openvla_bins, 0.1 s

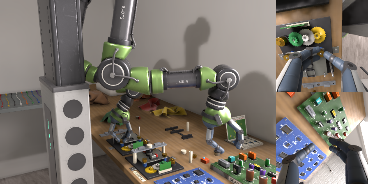R 302 180 907, 43 89 19, 90 -40 -18, 37, tips 0 -28 145, 12 27 146, -12 26 146. L -79 218 1258, 2 97 22, -97 7 -23, 7, tips 0 12 142, 12 -12 145, -12 -11 144. Base. Camera 1330, -2 -97 -22

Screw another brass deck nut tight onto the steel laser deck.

128 128 128 128 128 128 74 128 128 128 128 128 128 128 128 128 128 127 128 128 126 128 0 128 135 131 128 122 131 128 123 130 128 128 128
